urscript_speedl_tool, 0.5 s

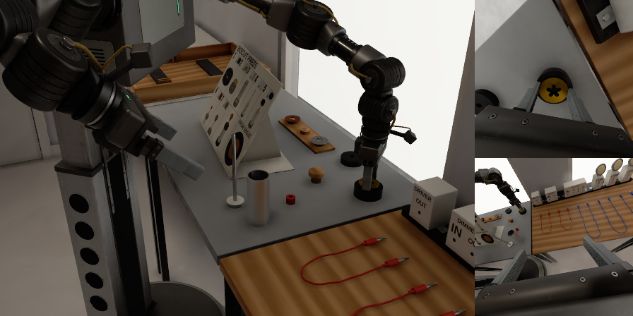R -89 335 649, 67 68 31, 40 4 -92, 110. L 329 704 1171, 0 100 0, -44 0 -90, 53. Base. Camera 748, -1 47 88, 100 2 0

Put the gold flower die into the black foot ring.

speedl(in_tool([0.000, 0.000, 0.000, 0.00, 0.00, 0.00]), a=5) # right
rq_move(0) # right
speedl(in_tool([0.000, 0.002, 0.007, 0.00, 0.00, 0.00]), a=5) # left
rq_move(156) # left
set_base([0.000, 0.000, 0.000])
